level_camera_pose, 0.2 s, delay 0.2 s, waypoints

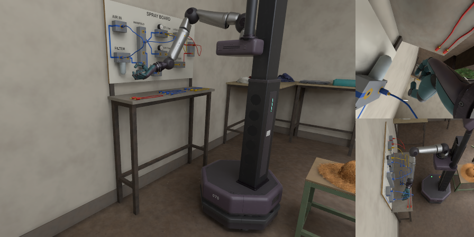R -273 42 1321, -86 -35 -36, -26 93 -28, 10, tips 18 29 106, 17 65 108, 6 43 74, -10 40 66, -22 39 60. Base. Camera 996, 0 25 97, 100 -2 0
R432511580414465464474593472010t500500500i500500500m500500500r500500500l500500500 B500500500

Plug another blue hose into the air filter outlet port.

R436515580411479459484598485011m500500499
